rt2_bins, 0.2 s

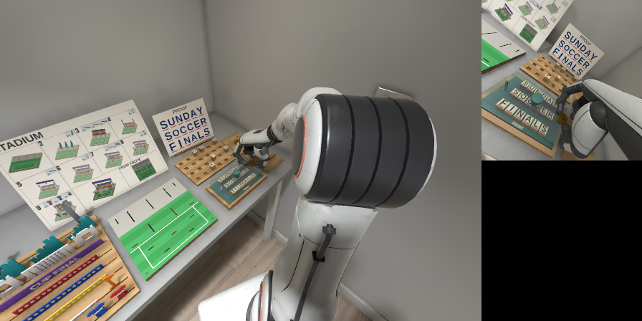R 537 -139 42, -1 0 -100, 92 40 -1, 1, tips 10 50 154, 39 81 156, 9 63 99, -14 58 89, -30 58 79. Camera 17 124 637, 66 -27 -70, -38 -92 0

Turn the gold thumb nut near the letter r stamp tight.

0 128 128 128 128 128 128 255 130 126 128 126 129 128 128 128 128 128 128 128 128 128 128
